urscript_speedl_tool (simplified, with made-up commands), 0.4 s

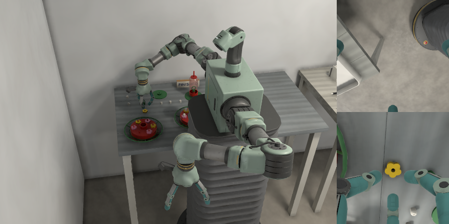R -168 1293 1769, 1 100 0, 26 0 97, 37, tips 0 -27 147, 23 14 147, -23 13 147. L 41 1035 858, 0 100 0, -15 0 99, 142, tips 0 82 147, 71 -41 147, -71 -41 147. Base. Camera 1352, -1 61 79, 100 2 0

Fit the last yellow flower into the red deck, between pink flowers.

right: speedl(in_tool([0.003, 0.000, 0.099, -0.01, 0.01, -0.02]), a=5)
right: rq_move(181)
right: set_thumb([0.000, -0.005, -0.002])
right: set_index([0.005, 0.003, -0.002])
right: set_middle([-0.004, 0.002, -0.003])
left: speedl(in_tool([0.000, 0.000, 0.000, 0.00, 0.00, 0.00]), a=5)
left: rq_move(0)
left: set_thumb([0.000, 0.000, 0.000])
left: set_index([0.000, 0.000, 0.000])
left: set_middle([0.000, 0.000, 0.000])
set_base([0.000, 0.000, 0.000])
